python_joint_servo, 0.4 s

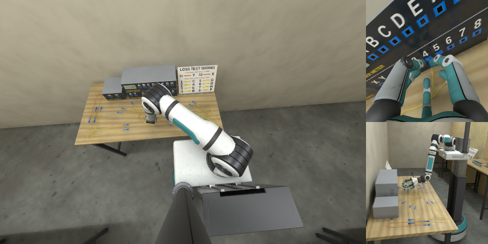R joints -48 76 86 -124 61 -21, 641 375 82, 95 -3 -32, -32 -10 -94, 48, tips 0 -18 147, 22 -7 146, 23 32 147, -23 31 147, -21 -7 147. Torso joints 867. Base. Camera 3 186 950, 41 -3 -91, -8 -100 0
arm.servo_j([-0.837, 1.335, 1.503, -2.168, 1.061, -0.368])
arm.gripper.move(0.048)
arm.move_thumb(0.000, -0.018, 0.147)
arm.move_index(0.022, -0.007, 0.146)
arm.move_middle(0.023, 0.032, 0.147)
arm.move_ring(-0.023, 0.031, 0.147)
arm.move_little(-0.021, -0.007, 0.147)
torso.move(0.867)
base.move(0.000, 0.000, 0.000)

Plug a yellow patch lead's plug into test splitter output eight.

arm.servo_j([-0.840, 1.192, 1.694, -2.143, 0.965, -0.497])
arm.gripper.move(0.054)
arm.move_thumb(0.000, -0.034, 0.136)
arm.move_index(0.113, -0.037, 0.129)
arm.move_middle(0.020, 0.028, 0.135)
arm.move_ring(-0.020, 0.028, 0.135)
arm.move_little(-0.112, -0.037, 0.129)
